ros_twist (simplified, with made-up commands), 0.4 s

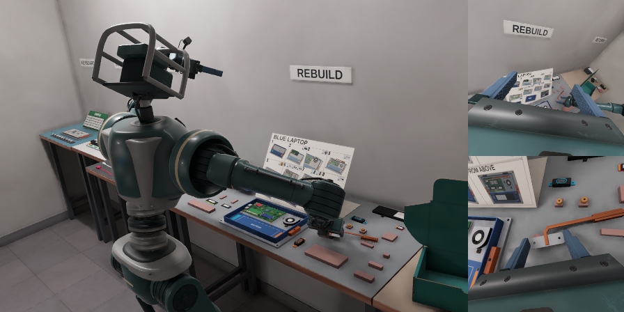R 496 -289 32, 64 27 -72, 33 -94 -6, 67. L 425 134 583, 74 -56 -37, -57 -82 11, 110. Base. Camera -556 -1039 811, 61 71 -34, 73 -68 -11

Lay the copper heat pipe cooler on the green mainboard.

right_twist: {linear: {x: -0.001, y: 0.054, z: 0.147}, angular: {x: -0.02, y: 0.01, z: -0.10}}
right_gripper: {position: 0.058}
left_twist: {linear: {x: 0.000, y: 0.000, z: 0.000}, angular: {x: 0.00, y: 0.00, z: 0.00}}
left_gripper: {position: 0.110}
cmd_vel: {linear: {x: 0.000, y: 0.000}, angular: {z: 0.000}}
